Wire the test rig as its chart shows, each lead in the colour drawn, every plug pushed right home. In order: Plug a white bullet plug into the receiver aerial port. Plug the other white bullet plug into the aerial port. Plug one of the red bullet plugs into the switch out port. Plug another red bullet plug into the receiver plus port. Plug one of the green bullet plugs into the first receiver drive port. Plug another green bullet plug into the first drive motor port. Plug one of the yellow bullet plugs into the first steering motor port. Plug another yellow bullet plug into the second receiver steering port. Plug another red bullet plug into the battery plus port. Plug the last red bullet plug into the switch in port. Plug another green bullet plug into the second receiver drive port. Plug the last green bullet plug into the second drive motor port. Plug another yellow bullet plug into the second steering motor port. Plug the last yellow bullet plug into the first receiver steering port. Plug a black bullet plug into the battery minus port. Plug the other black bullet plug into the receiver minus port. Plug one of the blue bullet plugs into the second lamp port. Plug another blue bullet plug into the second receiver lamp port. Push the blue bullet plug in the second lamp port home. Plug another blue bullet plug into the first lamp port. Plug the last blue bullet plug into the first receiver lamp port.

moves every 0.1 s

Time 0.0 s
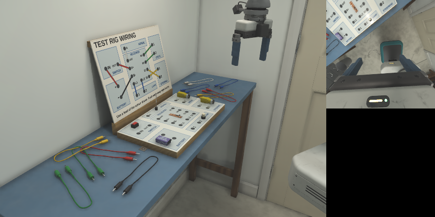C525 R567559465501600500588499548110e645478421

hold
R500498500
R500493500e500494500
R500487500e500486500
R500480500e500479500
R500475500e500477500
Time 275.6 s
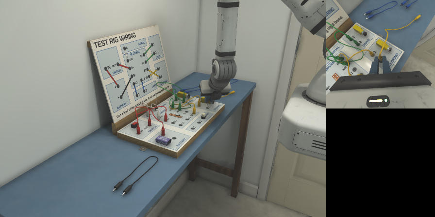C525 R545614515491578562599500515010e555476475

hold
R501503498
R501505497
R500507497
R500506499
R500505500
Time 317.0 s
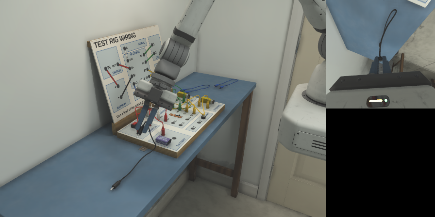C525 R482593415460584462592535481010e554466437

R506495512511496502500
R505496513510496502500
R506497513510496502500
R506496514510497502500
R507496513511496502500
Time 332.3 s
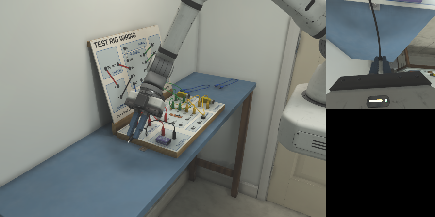C525 R474603424464575445591514460010e543480449

R504488506509495503500
R504491506509495503500
R504490507510495504500
R506488510513494505500
R508487514516493505500
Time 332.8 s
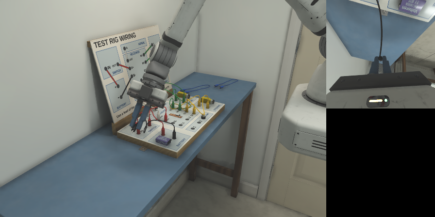C525 R476598428464582455592526472010e549472447

R508489514515493505500
R507492511512494504500
R505495510510495503500
R505495509509496502500
R506495510509496502500
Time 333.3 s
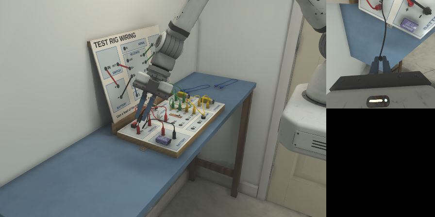C525 R480594434462587469593536488010e554466445

R506496510510496502500
R506497511510496502500
R506497511510496502500
R506497511510495502500
R507498511510495502500
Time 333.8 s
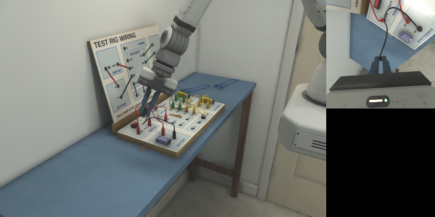C525 R483592439461590481592540501010e558463444

R507499511509495502500
R506499512509496502500
R506499512510495502500
R507499511510495501500
R507500511510495501500
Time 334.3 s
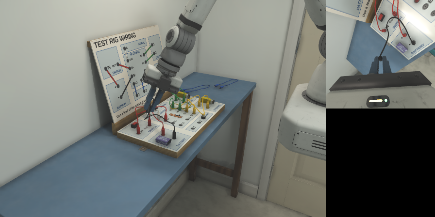C525 R486591445459591493590541516010e561460444

R507500512510496501500
R507500512510495501500
R507500511509495501500
R507500512509495501500
R507500512510495501500
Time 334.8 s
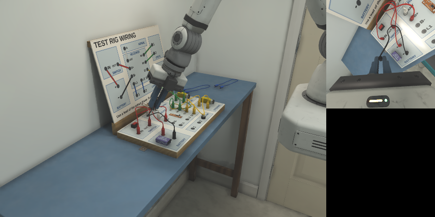C525 R489591451457590504587540530010e562459443

R507500513510495501500
R508501512510495500500
R507500512510495500500
R507500512510495500500
R507500512510495500500
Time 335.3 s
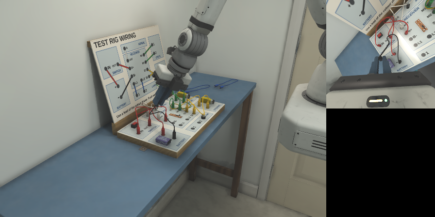C525 R493591457456588515583534544010e564458443

R507501513509495501500
R508501513509495501500
R508500513510494500500
R507500513510494500500
R507501513510494500500
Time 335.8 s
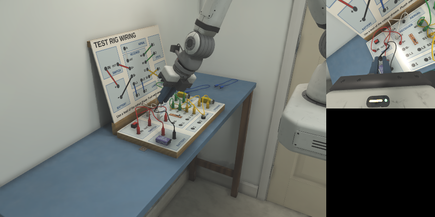C525 R496592463453585525578526557010e564458444

R507502513509495500500
R508501513510495500500
R509502514510494500500
R509503516510494500500
R509504517510494499500
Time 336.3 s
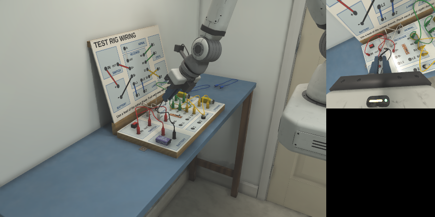C525 R500593470450580534571515568010e563459445

R510507518510495498500
R513519522510495496500
R516534527509496495500
R512542522506498496500
R506540511
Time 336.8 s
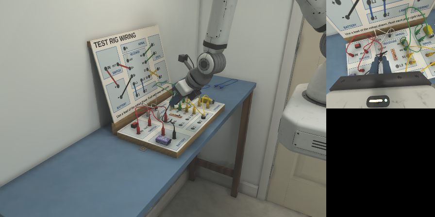C525 R506604481452578541566501575010e554468452

R502531503501500499500
R501521500
R500511500
hold
hold
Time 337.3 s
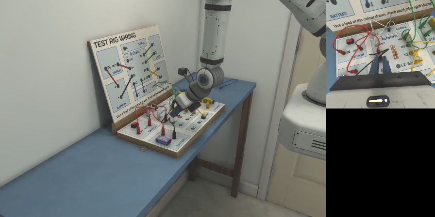C525 R507614481453578542566499575010e546476454

hold
hold
R500502499
R500504499
R500506499
R500506499
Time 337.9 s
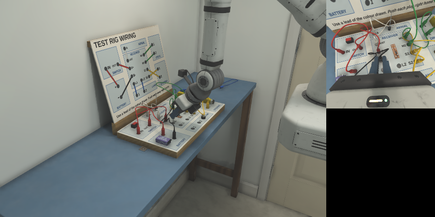C525 R507616481453578542566499575010e545478454

R501505500
R501504500
R500504500
R500504500
R500503500
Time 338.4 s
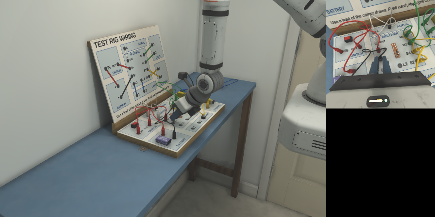C525 R507618481453577542566499575010e544480454

hold
hold
R500505500
R500508500
R500511500
R500511500
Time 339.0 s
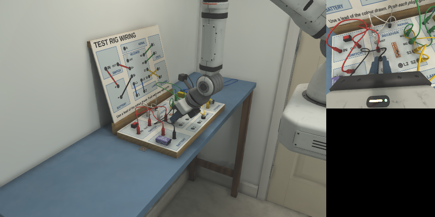C525 R507620481453577543566500575010e542482454

R500510500
R500506500
R500503500
R500499500
R500498500
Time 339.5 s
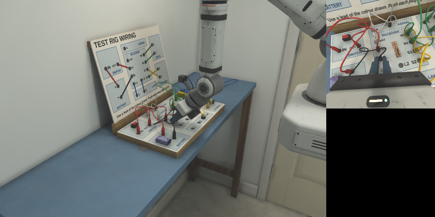C525 R507621481453577542566499575010e542482454

hold
hold
R500498500500500500515
R500498500500500500511
hold
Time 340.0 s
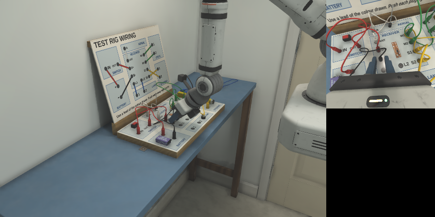C525 R507620481453578542566499575021e542482455

hold
R504496497
R510487492
R516476486
R521466481
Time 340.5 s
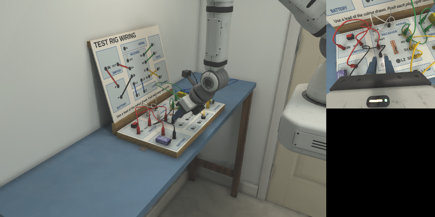C525 R511614477453578542566499575021e545477452

R520460482
R516455486
R510457492
R505463496
R501475499
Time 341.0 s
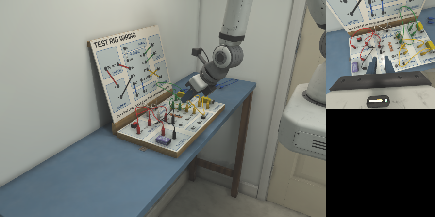C525 R517594472453578542566500575021e563458445

R500488500
R500497500
hold
hold
B496500500
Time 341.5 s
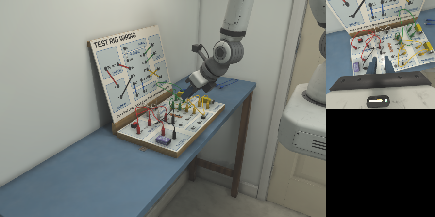C525 R517592472453578542566499575021e567456444

B487500500
B476500500
B470500500
B474500500
B485500500
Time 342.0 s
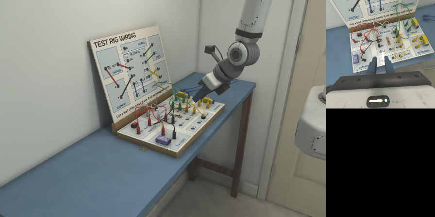C525 R527592466453578542566499575021e576456439

hold
hold
hold
hold
hold
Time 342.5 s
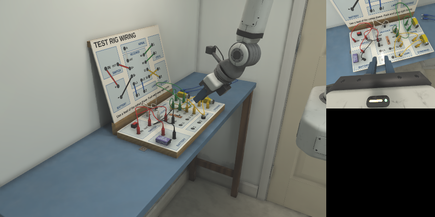C525 R527592466453578542566499575021e577456438

hold
R501502511499503500500
R502504522498507500500
R502505529496510500500
R502505527495511501500
